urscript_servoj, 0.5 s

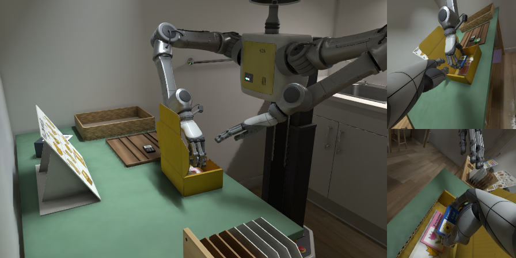R joints 101 21 -126 94 -2 3 101, 520 149 892, 0 0 -100, 7 100 0, 81, tips 11 4 134, 25 102 138, 6 101 136, -12 101 131. L joints 45 110 -83 144 42 -12 32, 422 346 977, 8 -6 -99, -70 70 -10, 40, tips 30 -104 101, 29 -155 105, 5 -166 110, -19 -156 105. Torso joints 754. Base. Camera 1070 1127 1396, -46 -83 -33, -88 48 0
servoj([1.7558, 0.3615, -2.1969, 1.6322, -0.0330, 0.0526, 1.7689]) # right
rq_move(57) # right
set_thumb([0.011, 0.004, 0.134]) # right
set_index([0.025, 0.102, 0.138]) # right
set_middle([0.006, 0.101, 0.136]) # right
set_ring([-0.012, 0.101, 0.131]) # right
servoj([0.7914, 1.9166, -1.4553, 2.5063, 0.7312, -0.2034, 0.5595]) # left
rq_move(156) # left
set_thumb([0.030, -0.104, 0.101]) # left
set_index([0.029, -0.155, 0.105]) # left
set_middle([0.005, -0.166, 0.110]) # left
set_ring([-0.019, -0.156, 0.105]) # left
set_torso([0.754])
set_base([0.000, 0.000, 0.0000])

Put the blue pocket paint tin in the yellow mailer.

servoj([1.6256, 0.3174, -2.1964, 1.5456, -0.0500, 0.0267, 1.7058]) # right
rq_move(92) # right
set_thumb([0.009, 0.024, 0.133]) # right
set_index([0.025, 0.101, 0.138]) # right
set_middle([0.006, 0.091, 0.134]) # right
set_ring([-0.011, 0.098, 0.132]) # right
servoj([0.7908, 1.9171, -1.4555, 2.5067, 0.7286, -0.2029, 0.5614]) # left
rq_move(158) # left
set_middle([0.005, -0.166, 0.111]) # left
set_base([0.000, 0.000, -0.0001])
